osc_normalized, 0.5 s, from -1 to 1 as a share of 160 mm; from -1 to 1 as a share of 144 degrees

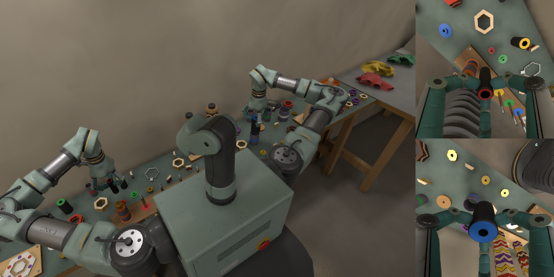R 412 -448 193, 0 -1 -100, 1 100 -1, 39, tips 0 -30 132, 23 12 132, -24 13 132. L 451 238 187, 0 1 -100, 98 -18 0, 19, tips 0 19 132, 15 -8 132, -15 -8 131. Base. Camera -230 152 924, 64 -33 -69, -52 -85 -7

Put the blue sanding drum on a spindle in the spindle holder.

[-0.036, 0.739, 0.048, 0.000, 0.000, 0.000, 0.66, 0.000, 0.000, 0.000, 0.000, 0.000, 0.000, 0.000, 0.000, 0.000, -0.271, -0.380, 0.070, 0.000, 0.000, 0.000, 0.93, 0.000, 0.009, 0.008, 0.018, -0.009, 0.012, -0.020, -0.008, 0.018, 0.000, 0.000, 0.000]
